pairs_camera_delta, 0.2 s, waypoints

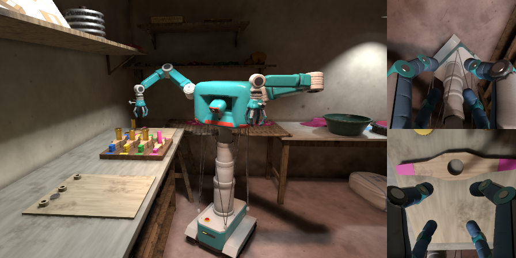R -429 -111 1813, 2 97 24, 79 -16 59, 62, tips 0 -38 123, 38 0 123, 0 38 123, -37 0 123. L 317 -30 1144, 2 97 26, -59 22 -77, 45, tips 0 29 124, 30 0 123, 0 -29 123, -30 0 123. Base. Camera 499, -1 -97 -25

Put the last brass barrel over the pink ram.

R: position x=-31 y=+3 z=+43 rotation rx=+0.0 ry=-4.5 rz=-0.9 grip=-1 thumb thumb_x=+0 thumb_y=+1 thumb_z=+0 index index_x=+0 index_y=+0 index_z=+0 middle middle_x=+0 middle_y=+0 middle_z=+0 ring ring_x=+0 ring_y=+0 ring_z=+0 | L: position x=+1 y=+0 z=+0 grip=-1 index index_x=+0 index_y=+0 index_z=+0 middle middle_x=+0 middle_y=+0 middle_z=+0 ring ring_x=+0 ring_y=+0 ring_z=+0 | base forward=+0 left=+0 turn_left=+0.0
